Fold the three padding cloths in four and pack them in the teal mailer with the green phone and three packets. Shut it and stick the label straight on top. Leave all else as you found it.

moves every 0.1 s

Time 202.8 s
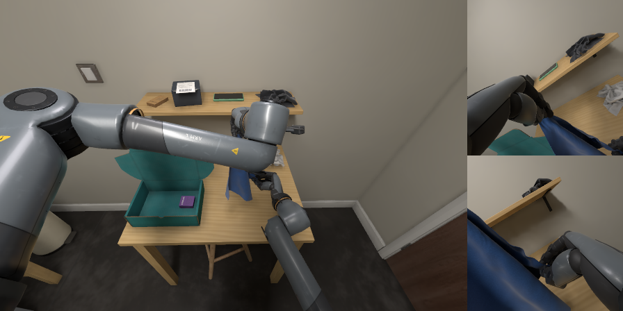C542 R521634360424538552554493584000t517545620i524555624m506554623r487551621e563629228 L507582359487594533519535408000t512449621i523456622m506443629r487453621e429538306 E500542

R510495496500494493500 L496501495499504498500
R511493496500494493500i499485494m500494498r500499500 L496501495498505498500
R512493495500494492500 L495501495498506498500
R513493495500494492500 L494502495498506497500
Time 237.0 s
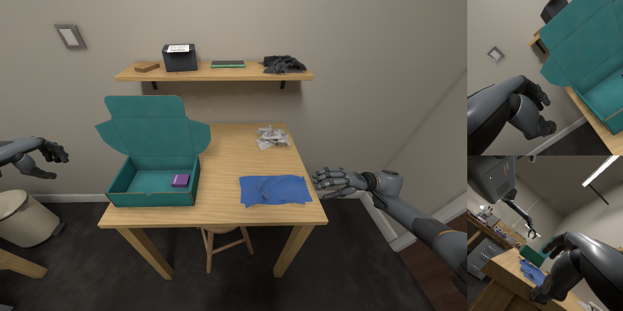C542 R577626340418557499443418499073t516502624i528591624m506591624r483592621e612589266 L380587330500597526501526403032t517477624i526429624m506429624r485429621e382542204 E500542

R500509499e503513498 L500509500e500516500
hold
hold
R500501500
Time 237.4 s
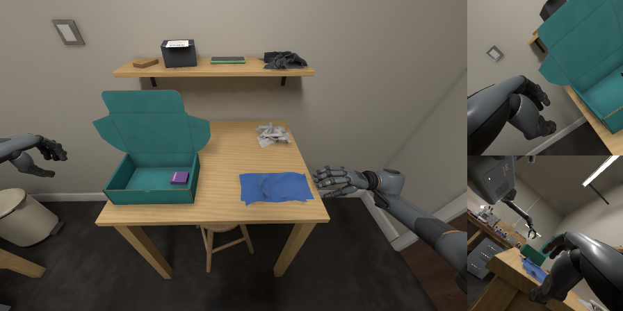C542 R577624340418557499443418499073t516502624i528591624m506591624r483592621e612590266 L380585330499597526501526403032t517477624i526429624m506429624r485429621e382544204 E500542

hold
hold
R499509500t501496500i500503500m500504500r500503500
R497517500t500491500i501506501m500509500r499508500
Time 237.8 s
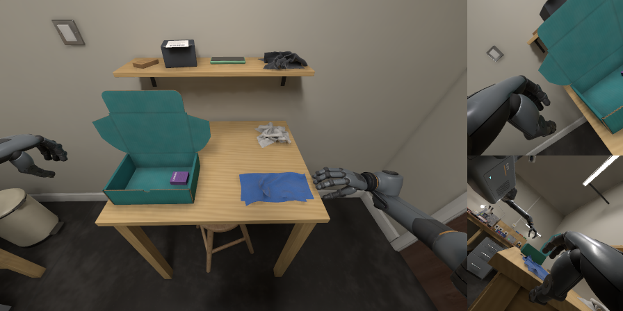C542 R577626340418558499442418499074t516501624i528592624m506592624r483592621e612591266 L380586330500597526501526403032t517477624i526429624m506429624r485429621e382544204 E500542

R495520501t500490500i501507501m500510500r499510500
R496519501
R496517500i500504500
R496514500500500500500
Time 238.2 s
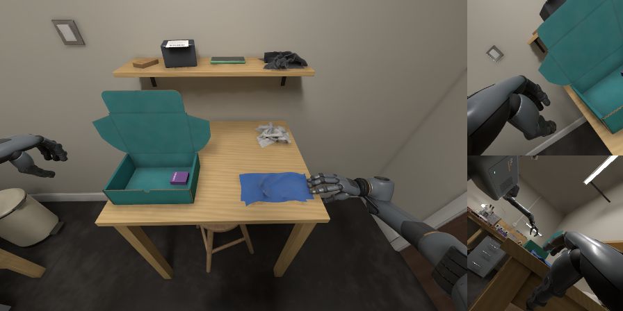C542 R575635340418557499443418499093t516492623i529601625m506602624r482602621e608594269 L380586330499597526501526403032t517477624i526429624m506429624r485429621e382544204 E500542

R496512500
R497511500
R498507499
hold
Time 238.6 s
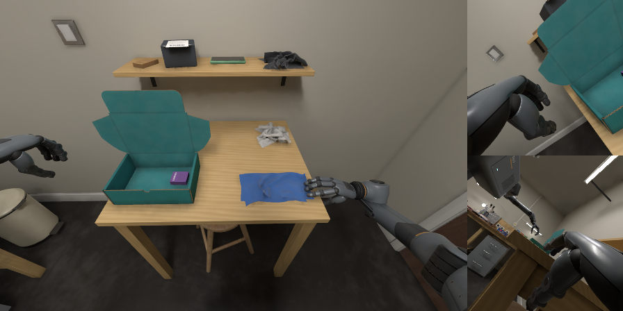C542 R574639340418557499443418499094t516492623i529602625m506602624r482602621e605596270 L380586330499597526501526403032t517477624i526429624m506429624r485429621e382544204 E500542

hold
hold
R500502501
R500503501
R500504500
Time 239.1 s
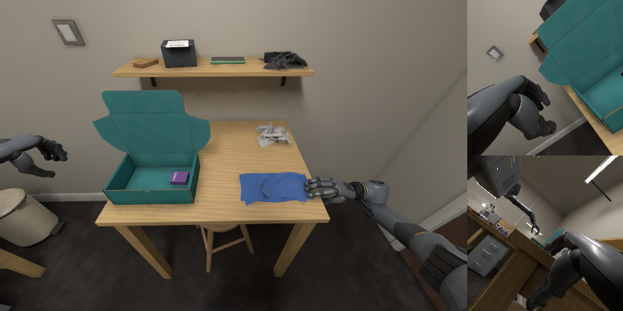C542 R574639340418557499443418499094t516492623i529602625m506602624r482602621e604596271 L380586330499597526501526403032t517477624i526429624m506429624r485429621e382544204 E500542

R500504499
hold
R500501500
hold
hold
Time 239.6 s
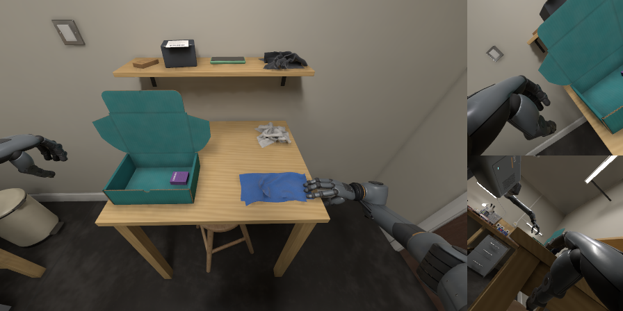C542 R574640340418557499443418499094t516492623i529602625m506602624r482602621e604597271 L380586330499597526501526403032t517477624i526429624m506429624r485429621e382544204 E500542

R500501500
hold
R500501500i500499500
hold
Ri500498500
hold
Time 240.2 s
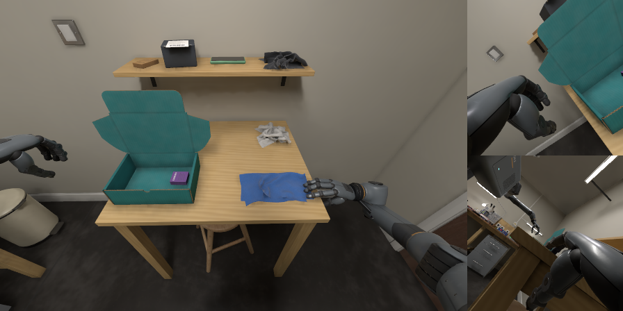C542 R574641340418557499443418499094t516492623i529602624m506602624r482602621e604597271 L380586330500597526501526403032t517477624i526429624m506429624r485429621e382544204 E500542

Rm500499500
Ri500498500
hold
R500502500i500497501
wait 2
R500501500500500500500m500498501
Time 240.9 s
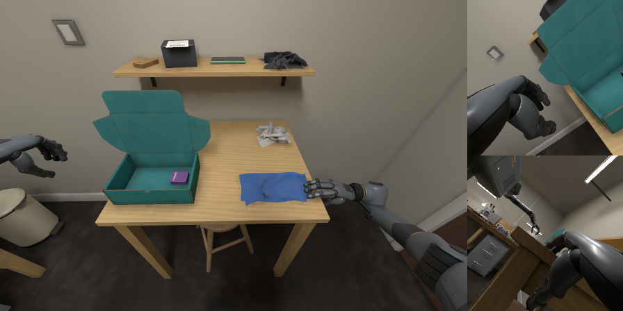C542 R574641340418557499443418499095t516492623i529603624m506603624r482602621e603597272 L380586330500597526501526403032t517477624i526429624m506429624r485429621e382544204 E500542

hold
Ri500496502
R501501500
R504501500i500495501m500497500
R505501499
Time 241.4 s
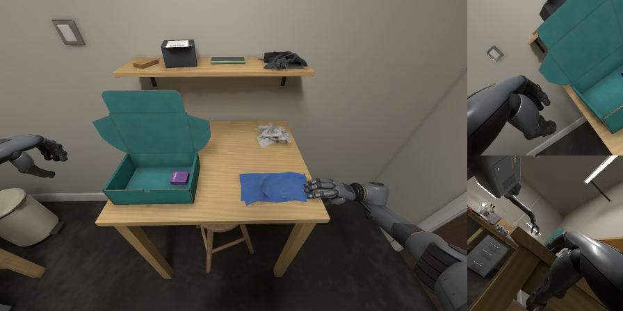C542 R575641340418557499443418499095t516492623i529603625m506603625r482602621e603597272 L380586330500597526501526403032t517477624i526429624m506429624r485429621e382544204 E500542

R506501499
R507502499
R508502499i499495502
R508502499
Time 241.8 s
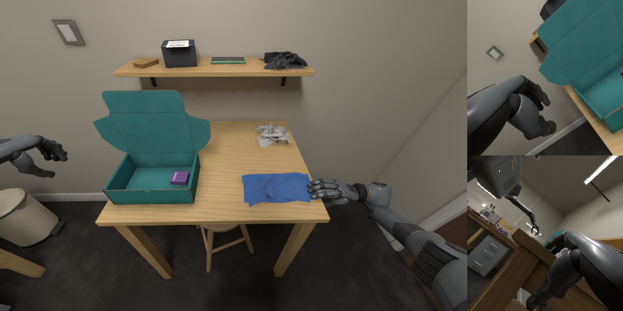C542 R578641340418557500443418499094t516492623i529602624m506602624r482602621e602597273 L380586330500597526501526403032t517477624i526429624m506429624r485429621e382544205 E500542

R507501499
R507501499
R507502500
R507502500i499494501
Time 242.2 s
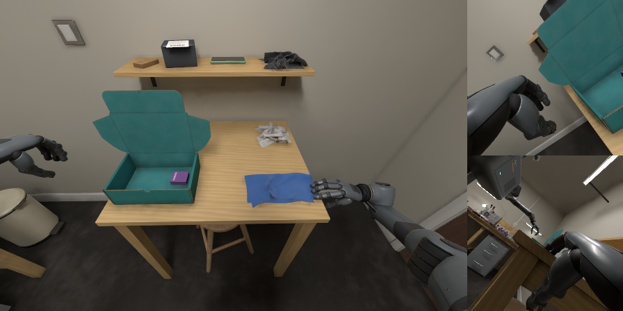C542 R581641340418557500443418499094t516492623i529602625m506602624r482602621e601597275 L380586330500597526501526403032t517477624i526429624m506429624r485429621e382544205 E500542

R507502499m500497500
R507502499
R508502499
R506501499m500497501
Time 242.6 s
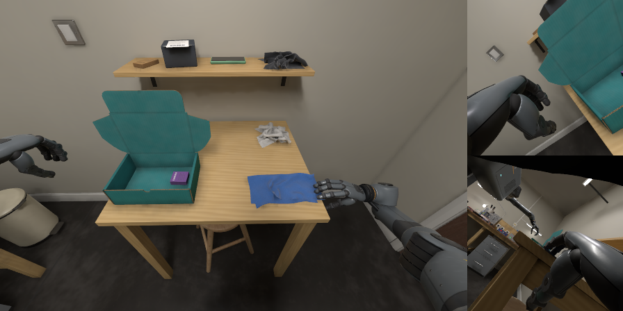C542 R584641340418557500443418499094t516492623i529602624m506602624r482602621e599597278 L380586330500597526501526403032t517477624i526429624m506429624r485429621e382544205 E500542

Rm500497501
Ri499494502
hold
hold
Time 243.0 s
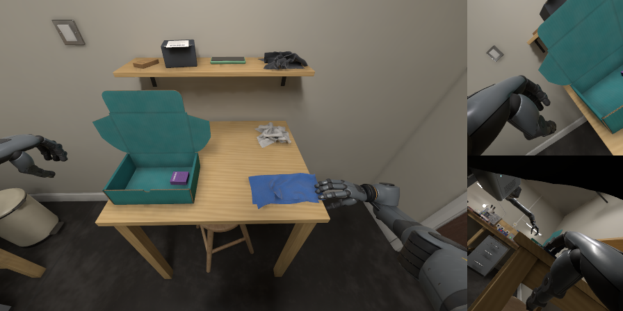C542 R584640340418557500443418499094t516492623i529602625m506602625r482602621e598597278 L380586330500597526501526403032t517477624i526429624m506429624r485429621e382544204 E500542

R499498501t500503501i500498501m500499500r500496500
R498492502t500507502i500497501r501494500
R498489502t500512502i500495501m500498500
R497488502t501516502i500493501m500497500r500498500
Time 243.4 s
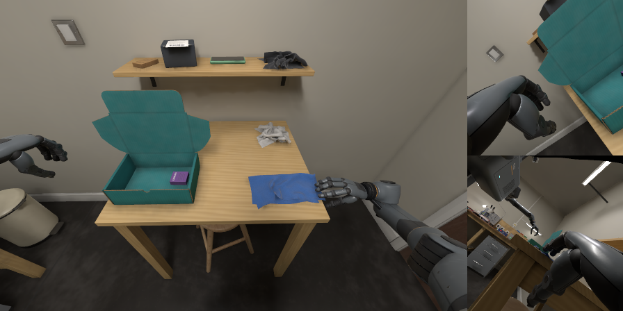C542 R584638340418557499443418499085t516498625i528598626m506600625r483597621e602595275 L380586330499597526501526403032t517477624i526429624m506429624r485429621e382544204 E500542

R492490504t500499499i500500499m500496500r500497500
R486494505t500495498i500501498m500496500
R484496506t500494498m500496500
R485496506i500498499
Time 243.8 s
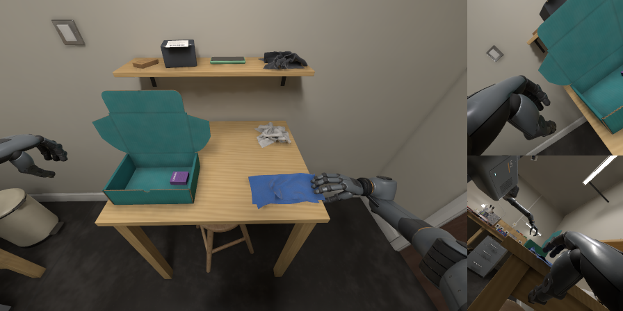C542 R578635342418557499443418499080t517500624i528596625m506596625r483594621e605594273 L380586330499597526501526403032t517477624i526429624m506429624r485429621e382544204 E500542

R490499504t500507501i500496501m500497500
R495503502t500501500i500499500m500500499
R498505501t500499500
R498505501m500501500
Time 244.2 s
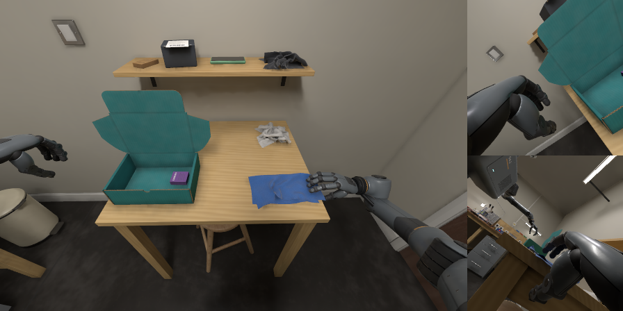C542 R576635343418557499443418499076t517502624i528594625m506594624r483594621e604595273 L380586330499597526501526403032t517477624i526429624m506429624r485429621e382544204 E500542

hold
hold
hold
R500503500
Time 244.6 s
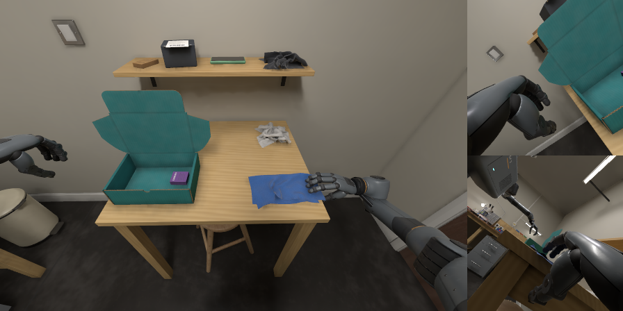C542 R575636343418557499443418499078t517500624i528594625m506594625r483594621e603595274 L380586330499597526501526403032t517477624i526429624m506429624r485429621e382544204 E500542

R500505500
R500506500
R500505500
R500503500
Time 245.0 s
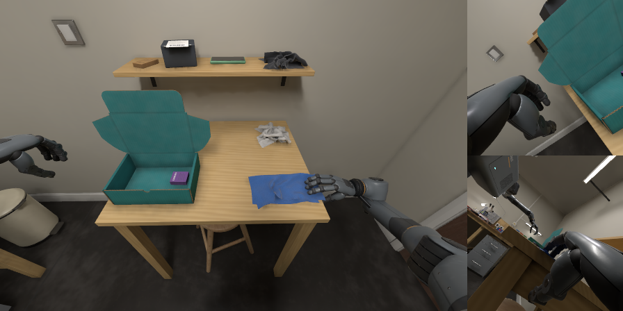C542 R575638343418557500443418499078t517500624i528594625m506594625r483594621e601596275 L380586330499597526501526403032t517477624i526429624m506429624r485429621e382544204 E500542

hold
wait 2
R500501500
hold
R500501500i500499500
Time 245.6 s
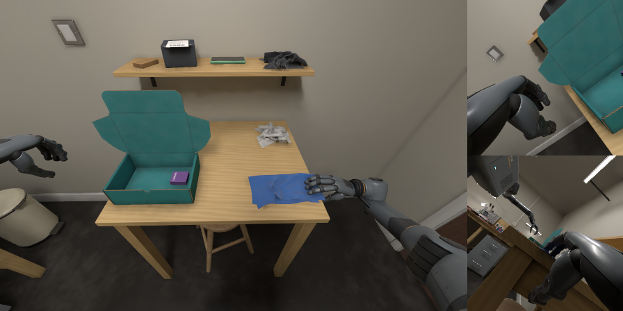C542 R575639344418557500443418499078t517500624i528595625m506595625r483594621e601596275 L380586330499597526501526403032t517477624i526429624m506429624r485429621e382544204 E500542

hold
Rm500499500
hold
R502500500
R504500501i500498501
R505500502
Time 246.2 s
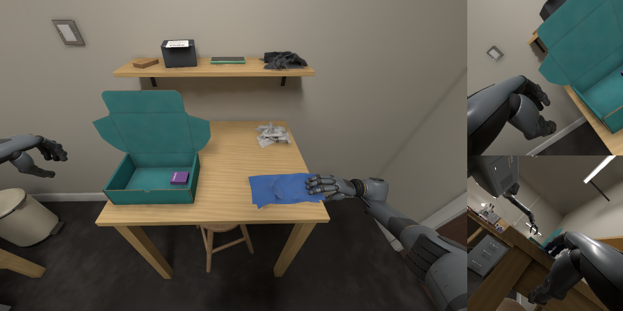C542 R576639344418557500443418499079t517500624i528595625m506595625r483594621e600596276 L380586330500597526501526403032t517477624i526429624m506429624r485429621e382544204 E500542

R505500502
R505501501
R505501501i500497500
R505501501
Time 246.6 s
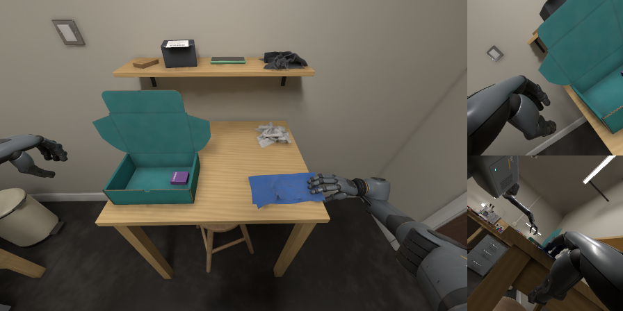C542 R578639344418557500443418499079t517500624i528595625m506595625r483594621e597596279 L380586330500597526501526403032t517477624i526429624m506429624r485429621e382544204 E500542

R505501501
R505501501e491499509
R505500501i500496500e494498507
R504500501e498498504
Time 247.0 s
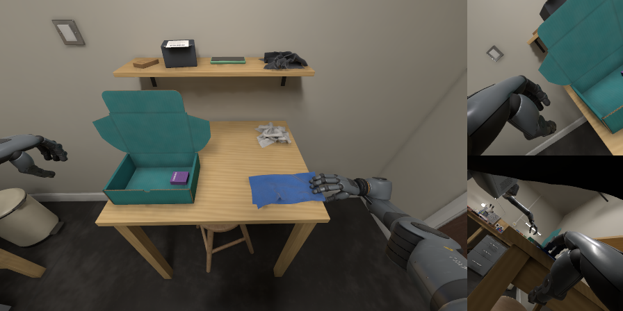C542 R580639345418557500443418499079t517500624i528595625m506595625r483594621e594596283 L380586330500597526501526403032t517477624i526429624m506429624r485429621e382544204 E500542

Re500499501
hold
hold
R500499500i500496501
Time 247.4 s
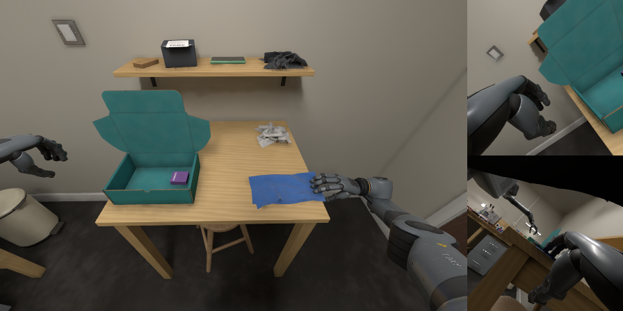C542 R581639345418557500443418499078t517500624i528594624m506595625r483594621e594596283 L380586330500597526501526403032t517477624i526429624m506429624r485429621e382544204 E500542

R499496501m500499500
R499494501
R499494500t500501500i500496500m500497500r500497500
R499495501t500507500i499493500m500492500r501491500
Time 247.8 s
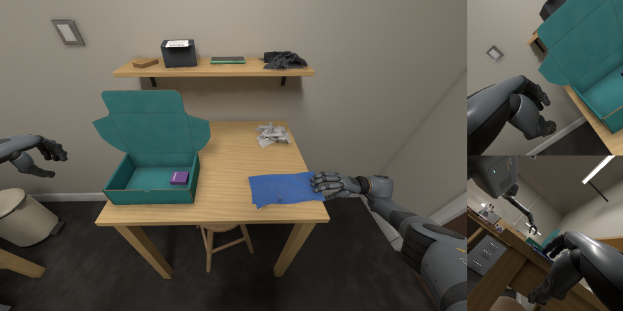C542 R580637345418557499443418499075t517500624i527590625m506593625r483593621e599593280 L380586330499597526501526403032t517477624i526429624m506429624r485429621e382544204 E500542

R498496502t500510500i499490500m500488500r501488500
R498496502t500510500i499490500m500488500r501488500
R498496502t500510500i499490500m500488500r501488500
R497497502t500509500i500495500m500489500r501490500
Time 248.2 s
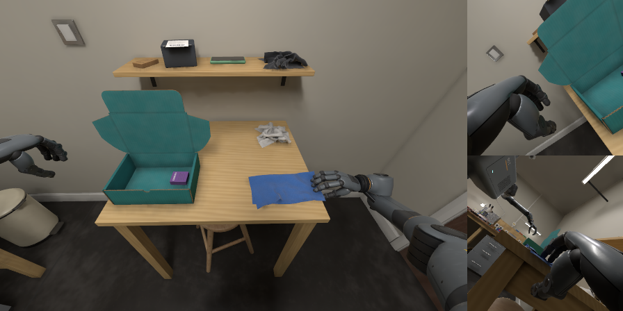C542 R579635346418557499443418499051t517511624i526578625m506579625r485579621e601592279 L380586330499597526501526403032t517477624i526429624m506429624r485429621e382544204 E500542

R497497503t500509500i499494500m500495500r500495500
R498497503t500500499i500496499r501494500
R498497503t501509498i499490498m500496499r501493500
R498497502t500503500i500498500m500498500r500499500
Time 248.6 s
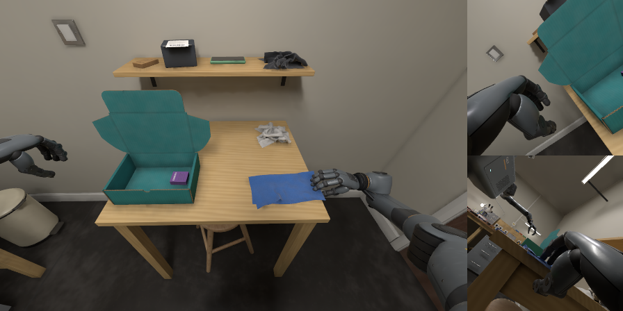C542 R578634347418557499443418499038t517518623i526571624m506573625r485570621e601592280 L380586330499597526501526403032t517477624i526429624m506429624r485429621e382544204 E500542

R498496502t500506500i500498500m500498500r500498500
R498496502t500512498i499493499m500496499r500497500
R498497502t500501500i500499500m500499500r500501500
R498497502t500497500i500504500m500501500r500504500
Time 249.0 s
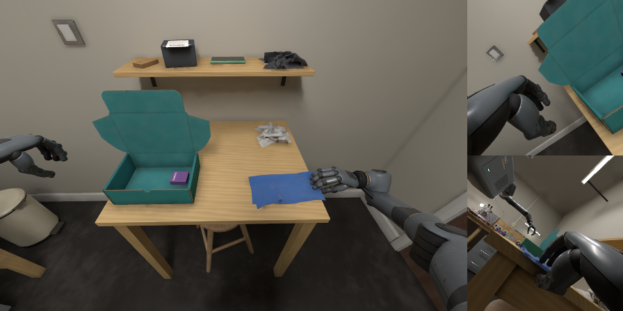C542 R577632348418557499443418499023t517528622i525565624m506569624r486568621e601591279 L380586330499597526501526403032t517477624i526429624m506429624r485429621e382544204 E500542

R498497502
R498497502r500502500
R497497502
hold
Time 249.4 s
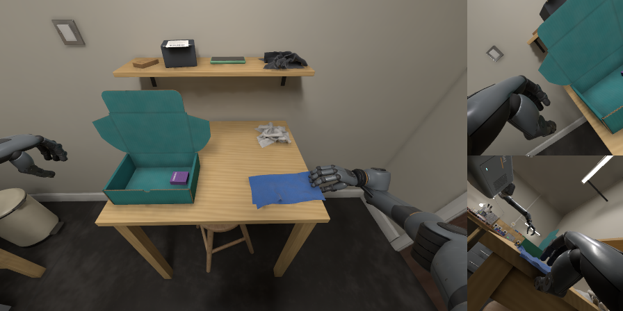C542 R576631349418557500443418499033t517522623i526572624m506572624r485572621e602590279 L380586330499597526501526403032t517477624i526429624m506429624r485429621e382544204 E500542

hold
hold
R498496500
R496492500
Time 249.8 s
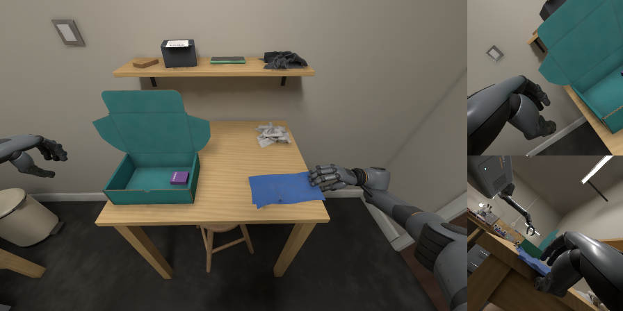C542 R575630349418557499443418500034t517521623i526572624m506572624r485572621e603590279 L380586330499597526501526403032t517477624i526429624m506429624r485429621e382544204 E500542

R497491500
R499492500
R499493500t500503500
R499494500
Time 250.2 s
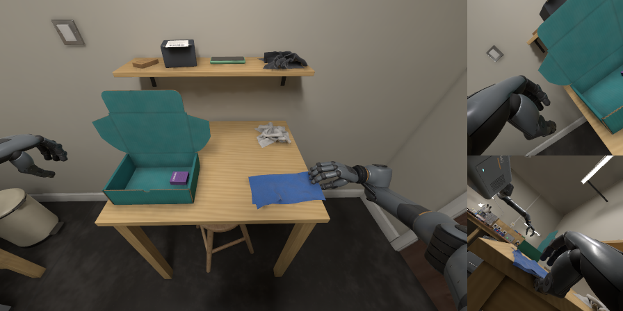C542 R575627349418557499443418499036t517519623i526572624m506572624r485572621e606588277 L380586330499597526501526403032t517477624i526429624m506429624r485429621e382544204 E500542

R498494500
R497493500t500504500
Rt500505500
R498498500t501507500
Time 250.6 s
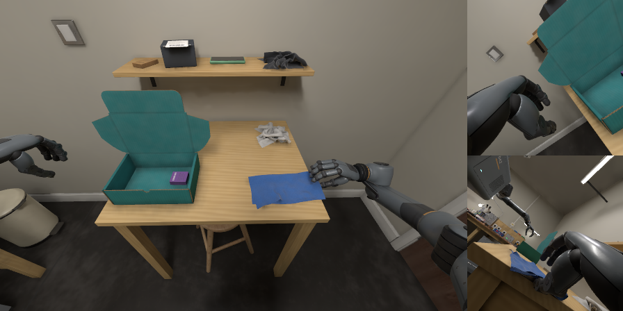C542 R575624349418557500443418499036t516520624i526572624m506572624r485572621e607587276 L380586330499597526501526403032t517477624i526429624m506429624r485429621e382544204 E500542

hold
Rt501506500
hold
R499498499t501506499
R499495499
R496495500t501506499
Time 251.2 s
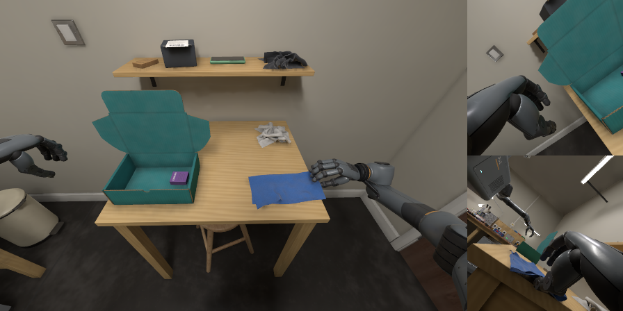C542 R575624349418557500443418500035t517521624i526572624m506572624r485572621e608586276 L380586330499597526501526403032t517477624i526429624m506429624r485429621e382544204 E500542

R493497500t501507499
R491499500t500499500
R491500500t499496500
R494500500
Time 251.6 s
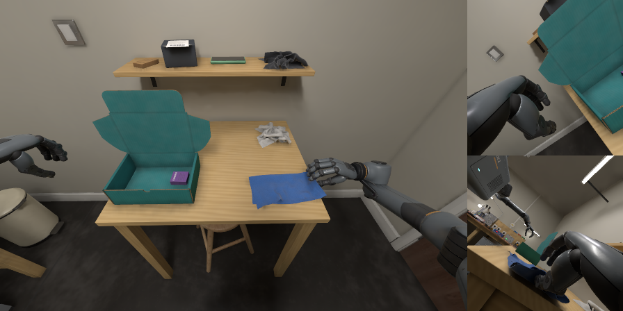C542 R571623349418557499443418499031t517525623i526572624m506572624r485572621e609586275 L380586330499597526501526403032t517477624i526429624m506429624r485429621e382544204 E500542

hold
Rt500499500
hold
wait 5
R501501500t500505500i500496500m500495500r500495500
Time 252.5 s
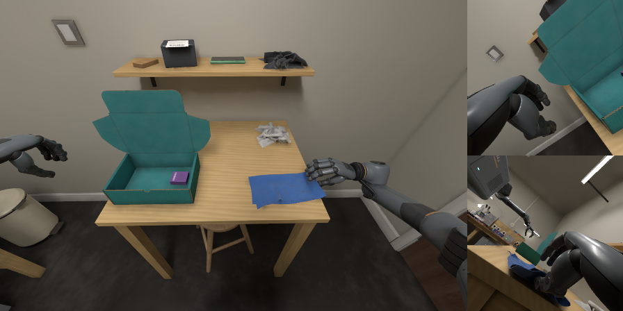C542 R571623349418557499443418499033t517522623i526572624m506572624r485572621e609586274 L380586330499597526501526403032t517477624i526429624m506429624r485429621e382544204 E500542

R501502500
R501502500m500495500r500495500
R501501500t500504500i500497500m500495500r500495500
R501501500i500497500m500495500r500495500
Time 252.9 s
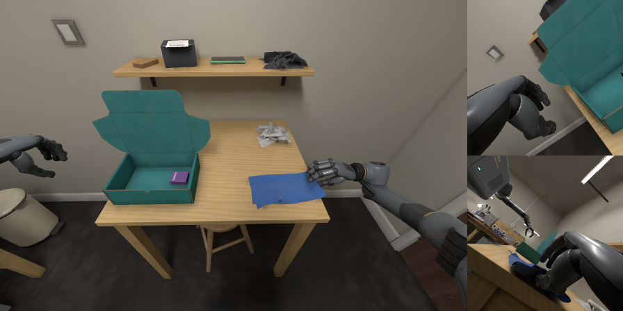C542 R571624349418557499443418499022t517528623i525567624m506565624r486565621e608587275 L380586330499597526501526403032t517477624i526429624m506429624r485429621e382544204 E500542

R502502500t500503500i500497500m500495500r500495500
Rt500504500i500497500m500495500r500495500
R501501500t500504500i500496500m500495500r500495500
R501501500t500504500m500495500r500495500
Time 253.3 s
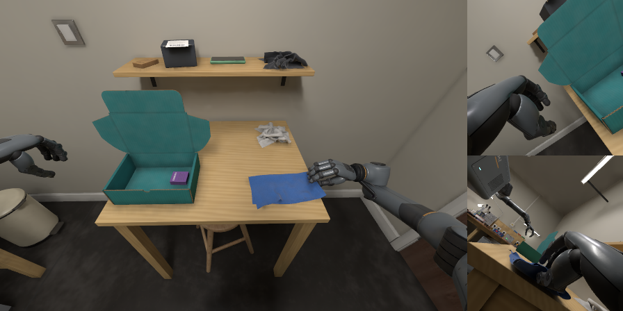C542 R572624349418557500443418499012t517532623i525563624m506558625r486559621e608587275 L380586330499597526501526403032t517477624i526429624m506429624r485429621e382544204 E500542

R501502500t500504500i500496500m500495500r500495500
R501502500t500504500i500496500m500495500r500495500
R501502500t500504500i500496500m500495500r500495500
R501502500t500504500i500496500m500495500r500495500
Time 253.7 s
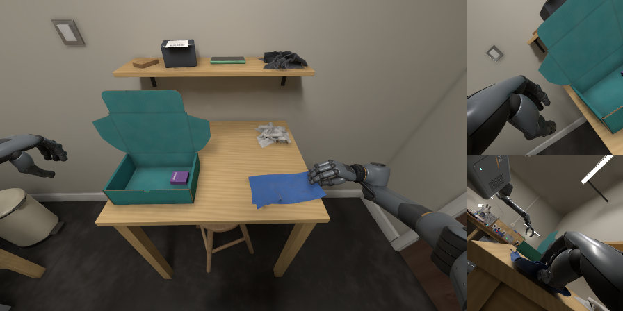C542 R573625349418557499443418499003t517537624i525558624m506552625r487553621e607587276 L380586330499597526501526403032t517477624i526429624m506429624r485429621e382544204 E500542

Rt500504500i500496500m500495500r500494500
Rt500505500i500496500m500495500
Rt500505500i500495500
Rt500507499i500495500
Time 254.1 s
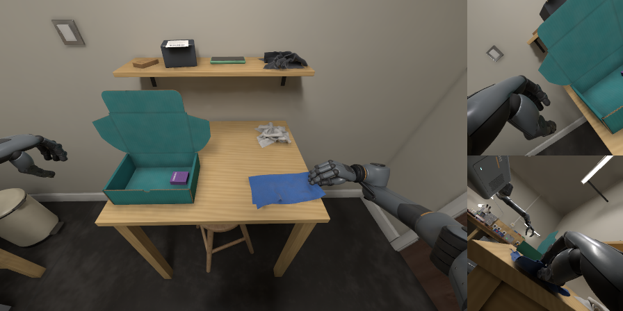C542 R573625349418557499443418499000t517537625i524555625m506550626r487548621e607588276 L380586330499597526501526403032t517477624i526429624m506429624r485429621e382544204 E500542

Rt500502499i499494500
Ri499493499
Rt501511497i500495498m500495497
Rt502523492i499490495m500493496
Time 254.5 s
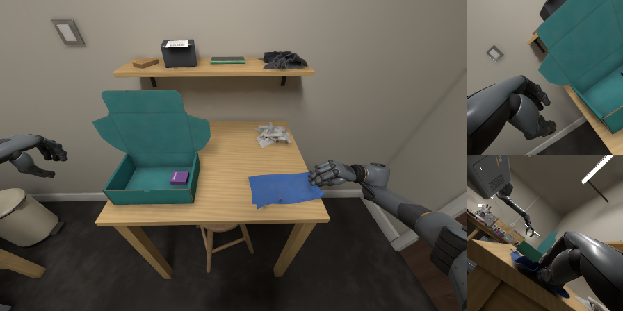C542 R573625349418557499443418499000t517536625i524551625m506549626r487548621e607588276 L380586330499597526501526403032t517477624i526429624m506429624r485429621e382544204 E500542

Rt504533487i499486493m500490495
Rt504536485i499484492m500490494
Rm500490494
R500500500i499483491
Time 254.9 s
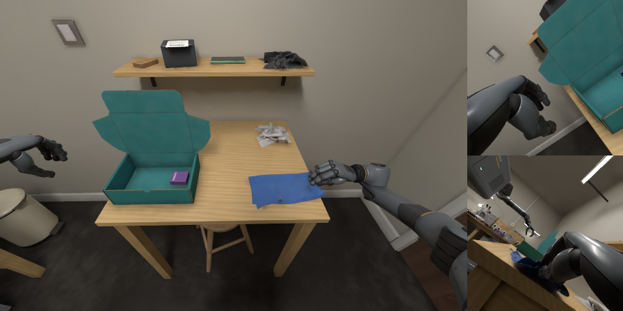C542 R573625349418557499443418499000t517540624i524554626m506550626r487548621e607588276 L380586330499597526501526403032t517477624i526429624m506429624r485429621e382544204 E500542

Ri498481491
Rt504532485
hold
R499496500500500499500
R497490499500500497500
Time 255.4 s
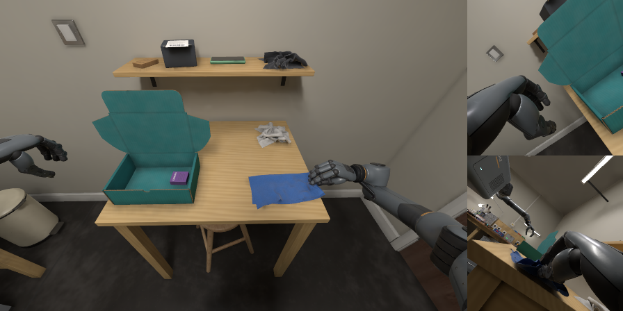C542 R573625349418558499442418499000t517541624i524555626m506550626r487548621e607587276 L380586330499597526501526403032t517477624i526429624m506429624r485429621e382544204 E500542

R496484499500500496500
R495480500500500495500
R493478500500500494500
R491476500500500493500
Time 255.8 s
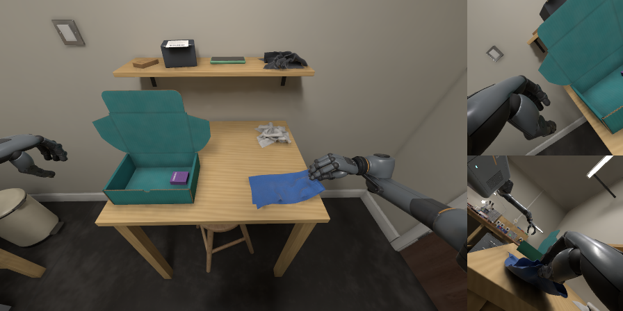C542 R570617349423564499436423499000t517541624i524555626m506550626r487548621e613581272 L380586330499597526501526403032t517477624i526429624m506429624r485429621e382544204 E500542

R490473500500500493500
R489472499500500494500
R487470499500500494500e510477494
R484469500501500493500
